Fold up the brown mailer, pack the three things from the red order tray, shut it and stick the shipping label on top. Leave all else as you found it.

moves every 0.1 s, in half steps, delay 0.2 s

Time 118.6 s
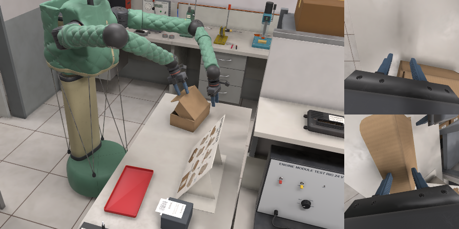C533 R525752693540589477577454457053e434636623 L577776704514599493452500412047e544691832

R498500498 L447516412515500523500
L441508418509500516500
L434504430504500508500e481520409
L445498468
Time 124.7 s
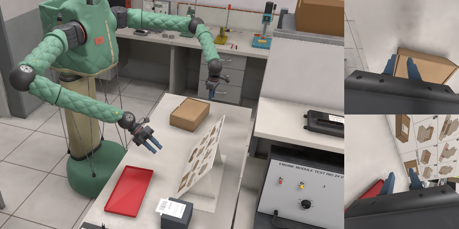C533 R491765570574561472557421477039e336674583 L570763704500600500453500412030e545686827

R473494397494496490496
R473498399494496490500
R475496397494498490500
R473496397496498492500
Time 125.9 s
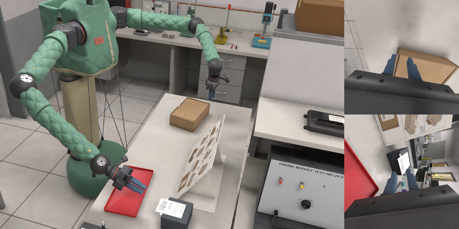C533 R478767503588540474538408488026e336686584 L570763704500600500453500412030e545686827

R516510499
hold
R496494506
hold
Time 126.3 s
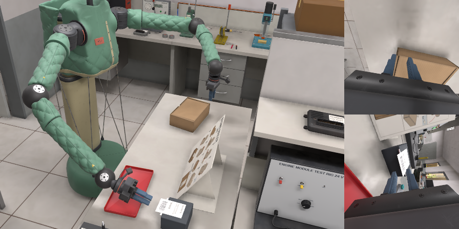C533 R485773497591531472530405490026e346697584 L571764704500600500453500412030e545686827

R502498504
R504500504 L504500502
R506498506 L504500504
R504496508 L504500506
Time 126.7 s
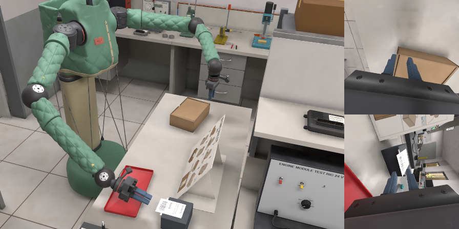C533 R485773498591531472529405490026e346697584 L570763704500600500453500412030e545686828

hold
hold
hold
hold
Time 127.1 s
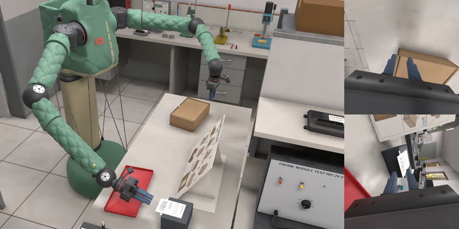C533 R486773498591531472530405490026e346697584 L571764705500600500453500412030e545686828

R520504499494500490497
R536512493491500480500
R536516493493502480500
R530508493496502486495
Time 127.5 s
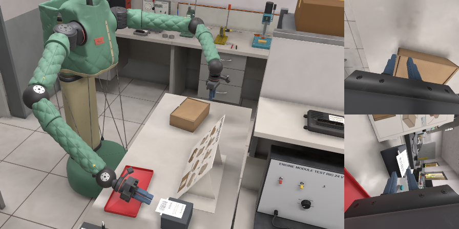C533 R488773498592528472527404492026e348700585 L571764705500600500453500412030e545686828

R526498495
R524494497
R514494500 L498496504
hold
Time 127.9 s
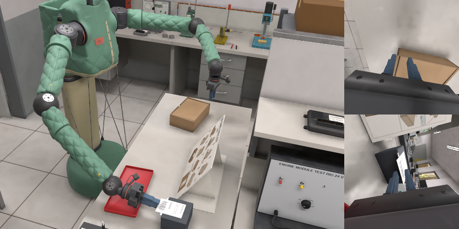C533 R495776496594518471517402494018e356710587 L571764704500600500453500412030e545686828

hold
R498498504498500500482
hold
hold
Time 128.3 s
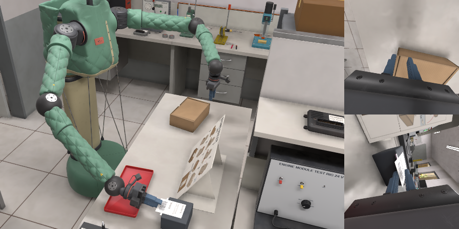C533 R497776495594518471517402494018e358710588 L571764704500600500453500412030e545686828

hold
R498496504
R500484504
R500472504
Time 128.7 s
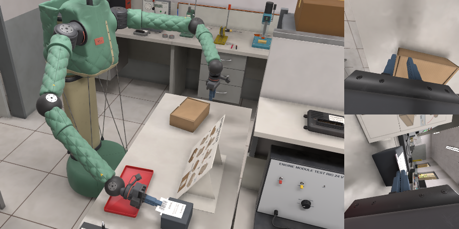C533 R497776495594517471517402495000e358710588 L571764705500600500453500412030e545686828

R502464504
R500462504
R492454506
R486448510
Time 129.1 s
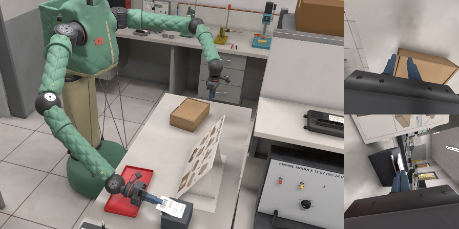C533 R498772495594518471517402495000e357708587 L571764704500600500453500412030e545686828

R482442509e496470494
R482446509
R490464508
hold
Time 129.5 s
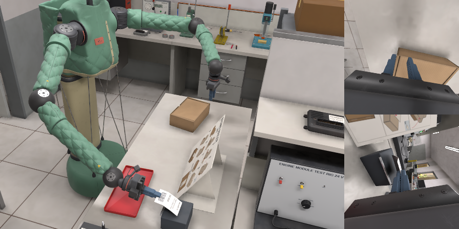C533 R495762496594518470517402495000e351702585 L571764704500600500453500412030e545686828

R500496504
hold
hold
hold
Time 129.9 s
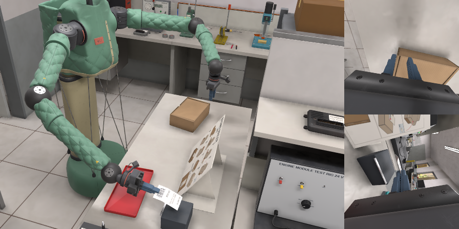C533 R494758496594518471517402495000e348699585 L571764705500600500453500412030e545686828

L498494504
R496492504 L496494504
hold
R496496504 L498496504
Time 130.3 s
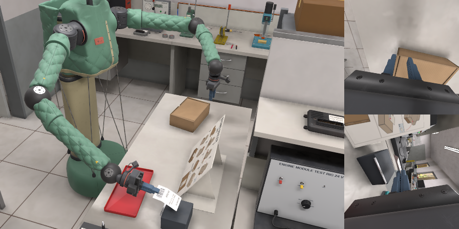C533 R494758496594518471517402495000e348699585 L571764704500600500453500412030e545686828

hold
R498496504
R496494512
R484496548500502500500
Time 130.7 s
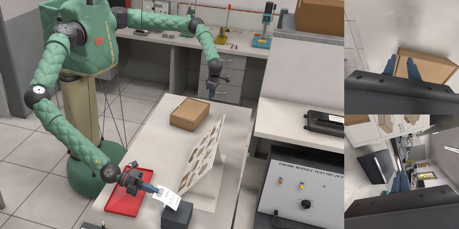C533 R494758496594518471517402495000e347699585 L571763705500600500453500412030e545686828

R471496583
R469496587500502498500e442528510
R477494575e464530509
R486498568
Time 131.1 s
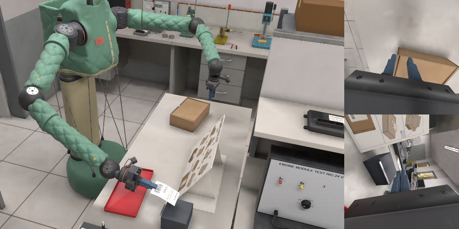C533 R491758504594518470517402495000e337702586 L571764704500600500453500412030e545686828

R488500560
R494498552500502500500
R496496546
R498498546
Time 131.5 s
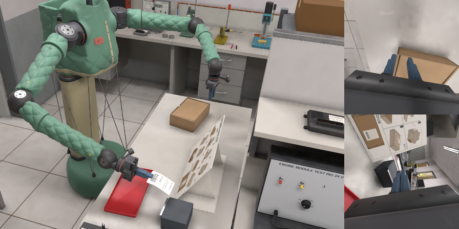C533 R486757518594517469516401495000e325708588 L571763705500600500453500412030e545686828

R500492546
R500494546
R502494550
R508494558500502500500e509578532
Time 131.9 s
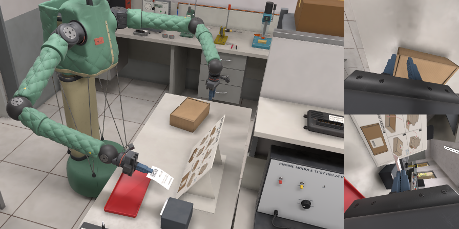C533 R486757526593518468517402494000e320722593 L571763705500600500453500412030e545686828

R510496562e511576534
R512494566500502498500e515572535
R519494585500502498500e523584545
R527496603500504500500e530600557
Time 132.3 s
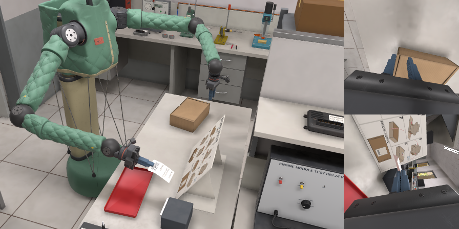C533 R487757537593518467517402494000e317738601 L571763705500600500453500412030e545686828

R528496609e538606565
R528496609500504498500e542600567
R527496605e544588565
R526496607498502500500
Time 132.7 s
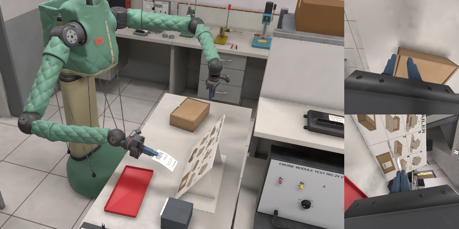C533 R491757557592518466517402494000e320758614 L571763705500600500453500412030e545686828

R528498609500502500500
R529496605500504500500
R528498609e556572576
R528496607500502500500e556566576
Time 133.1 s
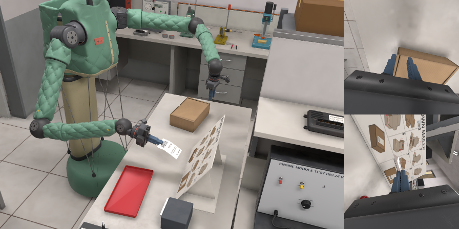C533 R497757579591518464516402493000e326775628 L571763705500600500453500412030e545686827

R528498609500504500500e557560578
R528496609e557556578
R528496609500502498500e557552580
R526498607500502498500
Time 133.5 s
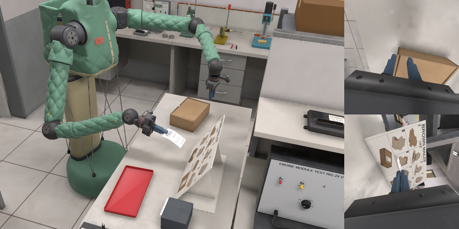C533 R502757602590518461516402493000e336790645 L571763705500600500453500412030e545686827

R526498607500504500500
R526498607
R528498607500502500500e555534590
R526498607500502500500
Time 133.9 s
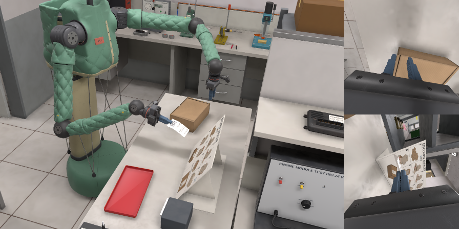C533 R508757624590518459516402492000e345800663 L571763705500600500453500412030e545686827

R527496605500504500500
R526498607
R527498605500502498500
R525498605500502498500e545514600
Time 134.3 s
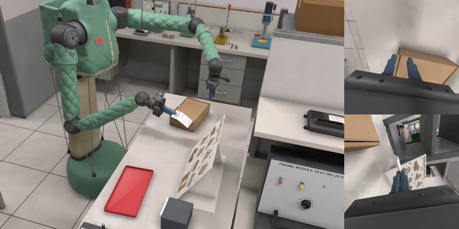C533 R514757647589518457516402492000e354807683 L571763705500600500453500412030e545686827

R525498603500504500500
R525500605
R525504599500502500500
R525510583
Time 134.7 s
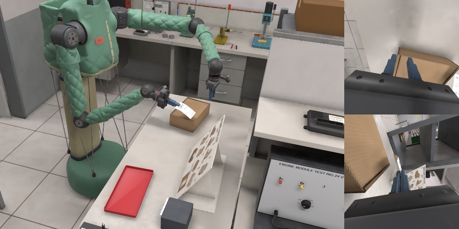C533 R519757670588517455515402492000e362810705 L571763705500600500453500412030e545686827

R526524569
R520530549
R509516524
R502504506
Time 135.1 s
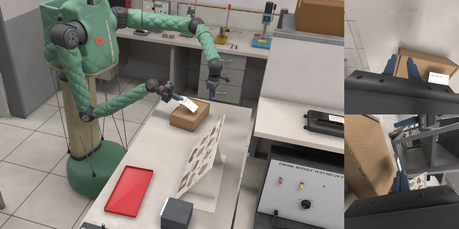C533 R525760689587518454516402492000e366810722 L571763705500600500453500412030e545686827

R498498498500500500500
hold
hold
hold
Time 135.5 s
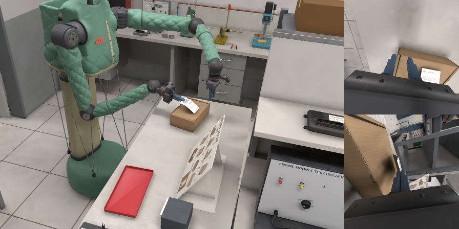C533 R527762692587518454516402492000e366810725 L571763705500600500453500412030e545686827

R496498498 L496498498
R496498496 L496498496
R496498496
hold
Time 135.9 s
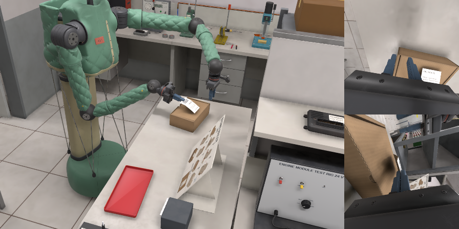C533 R527762692587518454516402492000e366810725 L571764705500600500453500412030e545686827

hold
hold
R496510500 L469498479
R496520498 L439500456
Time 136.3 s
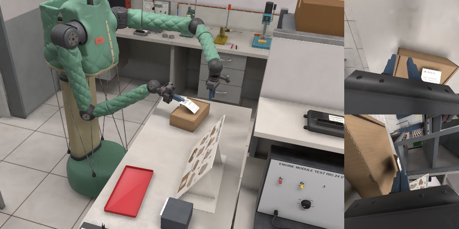C533 R527762691587518454516402492000e366810724 L571764705500600500453500412030e545686826

R496526498 L422502443
R496524498 L426504446e498508446
R498526500e500500510 L430506450
R498524500e500496510 L432510450
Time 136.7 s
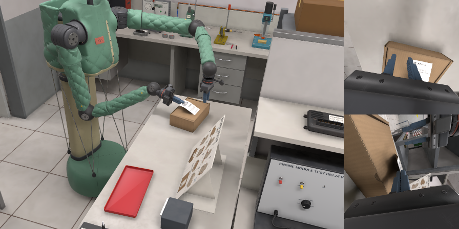C533 R526767691587518454516402492000e364810725 L559764695500600500453500412030e545688820

R498512500e502494504 L438526452
Re508500496 L443542456
L467540473
L488530490
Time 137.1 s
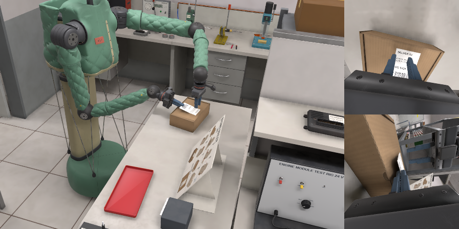C533 R526771691587517454515402492000e362810727 L546769685500600500453500412030e545689810

L496520500
R498496502500500500513 L496512502
R496490500 L496508500
R496484500 L496508500
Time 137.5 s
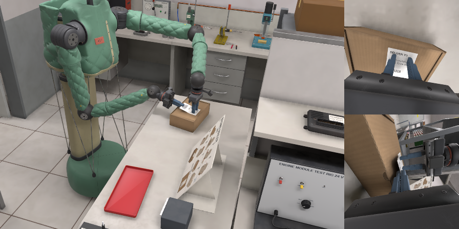C533 R527771691587518454516402492000e362810727 L544775682500600500453500412030e544693806

hold
hold
hold
hold
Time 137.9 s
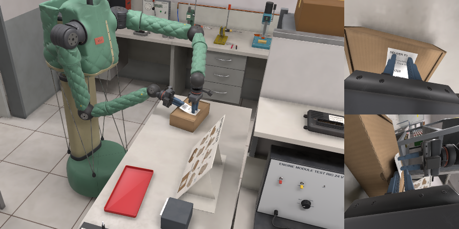C533 R526770691587518454516402492013e363810726 L543775682500600500453500412030e544693806

R482494507
R461488521500500500505 L498504500
R435478536502500502500 L498492500
R416466545504500504527 L492480502
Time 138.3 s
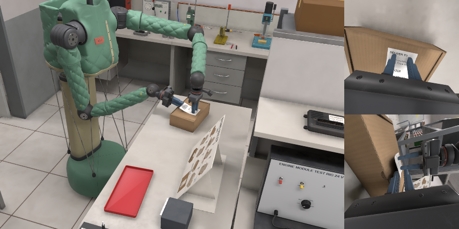C533 R524769692587518454516402492013e362811727 L543775682500600500453500412030e544693806

R406460549506500512500 L467478515
R410462549509500518500 L445490530
R443476532 L455506525
R478490513504500504500 L482516509
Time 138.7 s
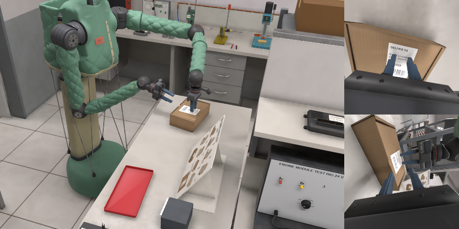C533 R507763701586525455522403489040e351811732 L539773684500600500453500412030e544693807

L498516498
R500500496 L500514496
L498508498
L496504500
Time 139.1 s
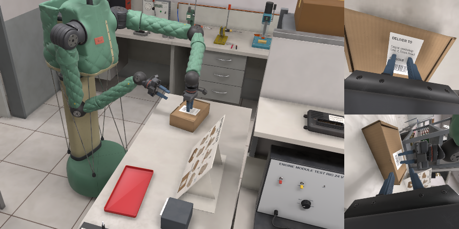C533 R502761704585529456526404486040e348811734 L536775686500600500453500412030e544695809

L496492500
L492478504e502486500
L467478517
L443490530
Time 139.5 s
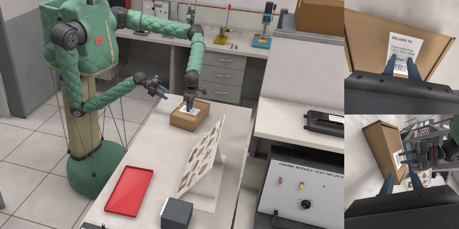C533 R502761704585529456526404486040e348811735 L536775686500600500453500412030e544695809

L451506524
L480514509
R498498498 L498518500
L500514498
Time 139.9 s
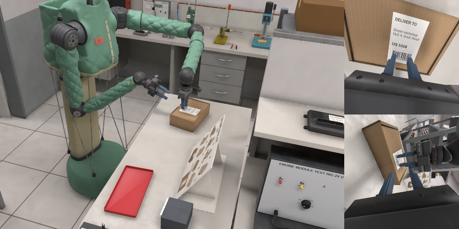C533 R502761704585529456526404486040e348811735 L527774691500600500453500412030e544693813

L498508498
hold
hold
hold
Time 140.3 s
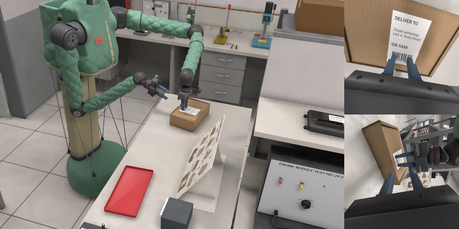C533 R502761704585529456526404486040e348811734 L528776691500600500453500412030e544695812

hold
R489498482500500500525 L502472504
R479498465500500500540 L508438512500500500521e505468518
R473494459500500500540 L519426533
R473494463500500500540e489500474 L528436555500500500540
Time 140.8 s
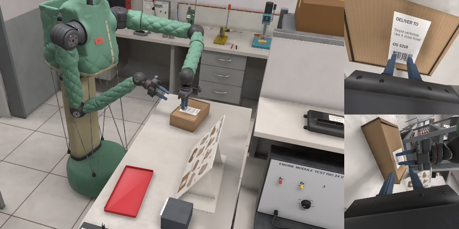C533 R501762701585529456526404486040e348811733 L528772691500600500453500412030e544694813

R483496477500500500527e496500486 L538446569
Re504500494 L542450569500500500528
L544454569
L542454563
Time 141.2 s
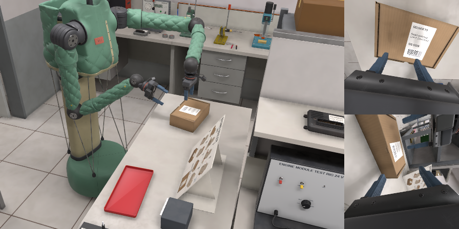C533 R497761695585529456526404486090e344811728 L535760703500600500453500412080e545686825

L521472539
hold
hold
R496498498
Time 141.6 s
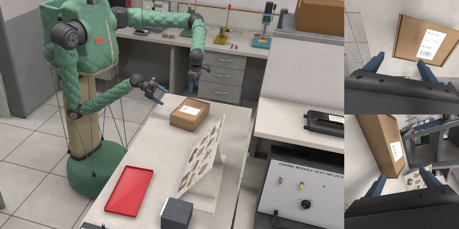C533 R498761695585530456526404486090e344811728 L542753714500600500453500412090e544682839

hold
hold
R498498502
L498496500
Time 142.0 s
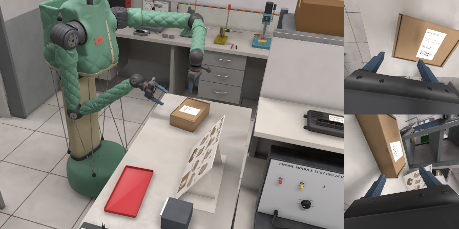C533 R498761695585530456526404486090e344811728 L542753714500600500453500412090e544682839

R496498500
R496498500
hold
hold
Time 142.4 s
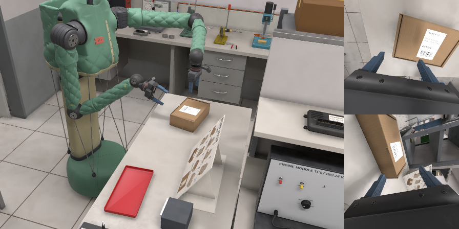C533 R498761695585530456526404486090e344811728 L542753714500600500453500412090e544682839

hold
hold
hold
hold
